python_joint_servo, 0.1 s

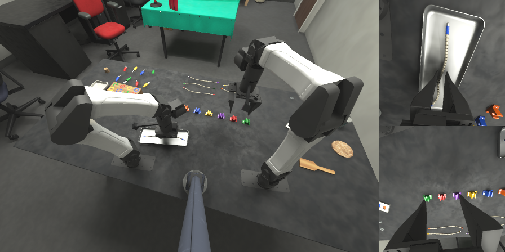R joints 27 13 81 89 89 28, 296 -154 162, -5 -1 -100, 1 100 -1, 75. L joints 45 -12 139 52 91 -41, 200 203 17, 2 0 -100, 100 7 2, 18. Camera -92 10 630, 52 8 -85, 15 -99 0
right.servo_j([0.468, 0.228, 1.419, 1.547, 1.553, 0.483])
right.gripper.move(0.075)
left.servo_j([0.789, -0.202, 2.429, 0.902, 1.583, -0.714])
left.gripper.move(0.018)

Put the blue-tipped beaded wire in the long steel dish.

left.servo_j([0.788, -0.202, 2.431, 0.901, 1.583, -0.714])
left.gripper.move(0.024)
